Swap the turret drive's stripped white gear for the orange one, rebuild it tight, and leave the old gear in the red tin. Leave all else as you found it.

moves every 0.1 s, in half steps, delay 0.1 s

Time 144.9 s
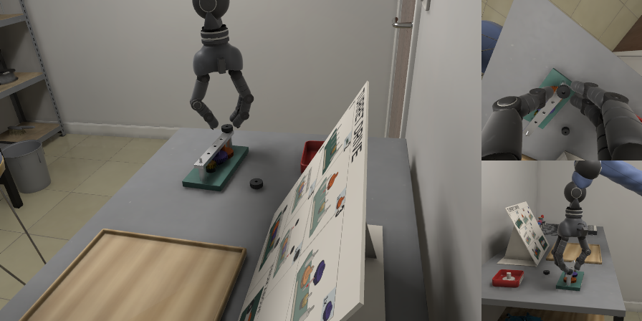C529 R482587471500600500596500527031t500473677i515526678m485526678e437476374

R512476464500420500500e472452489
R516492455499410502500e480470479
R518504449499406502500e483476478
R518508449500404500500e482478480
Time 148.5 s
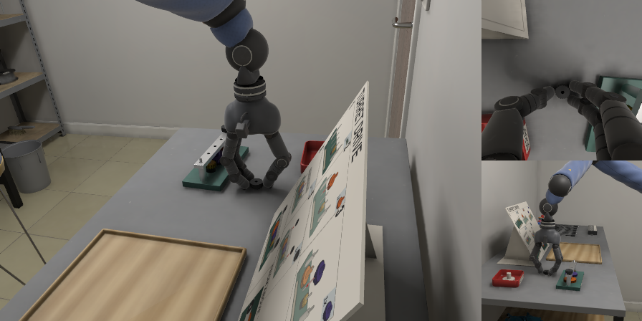C529 R499607430500600500405500533021t500477676i515521678m485520678e434478351

Rt500501500i500495500
R499498502t500502499i500498499m500499499
Rt500506498i500496498m500497498
Rt500511496i500493497m500494497
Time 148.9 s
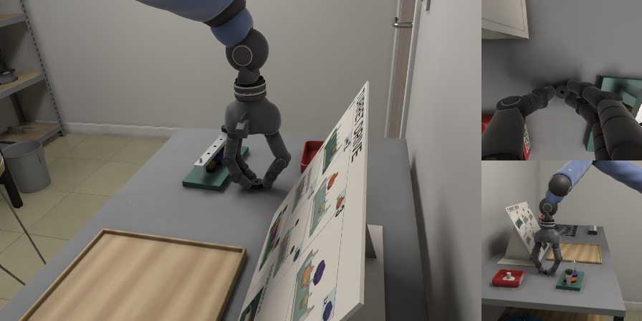C529 R499607430500600500406500533018t500478676i515519678m485517678e434478351

Rt500512496i500492497m500492497
R497494501
R497476501500496500500i500491497
R497458501500490500500
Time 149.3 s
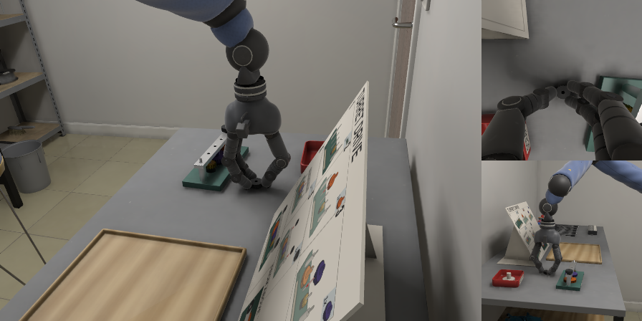C529 R499605430500600500405500532015t500480676i515519678m485517677e433477351

R495448502500468500500e494492493
R490450503500444500500e491490494
R488458502499430502500
R486464503497426501500
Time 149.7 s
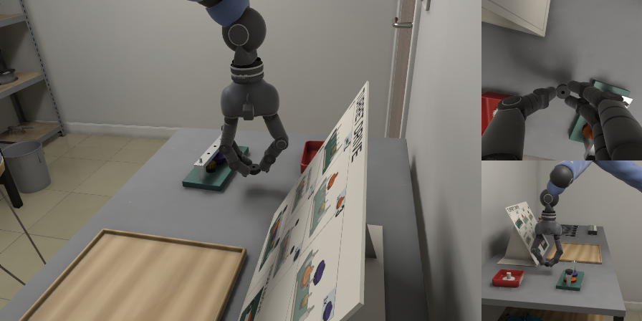C529 R498596429500600500400500498015t500480676i515519678m485517677e430472350

R481468505498422499500e490482498
R475468503500416500500e490488487
R470470501499406502500
R462472502499398502500
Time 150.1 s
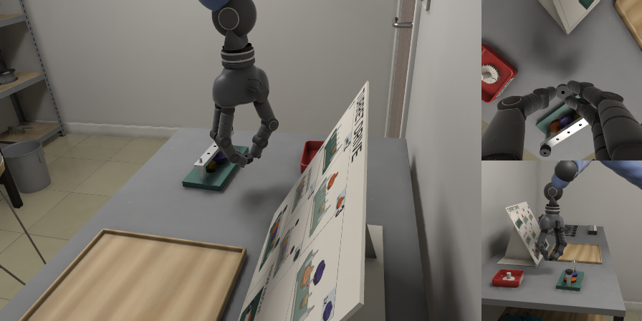C529 R493590430500600500419500441015t500480676i515519678m485517677e426466349

R454474507499394502500
R449474508499394502500e467452506
R448478505499392502500e465450507
R448478505500392500500e464454505
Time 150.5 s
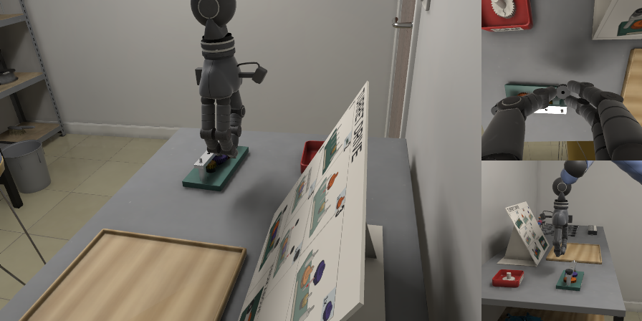C529 R484585431500600500484500401015t500480676i515519678m485517677e419456351

R447480504501394503500e464458503
R447478504499396502500e468464500
R450482506499402502500e490498477
R455486505499410502500e505522461
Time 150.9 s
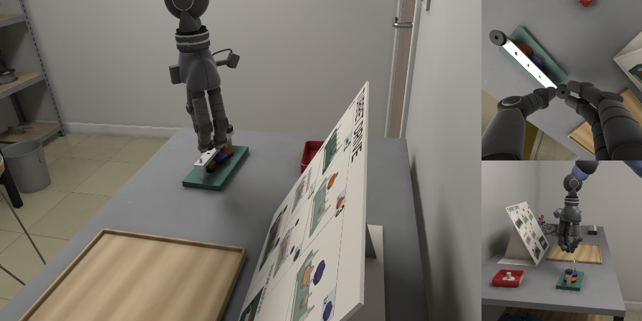C529 R473581431501600500556499417015t500480676i515519678m485517677e413449349

R464502503501428503500e508520471
R471516503499448502500e504508491
R481522505499472502500e508508501
R490524504
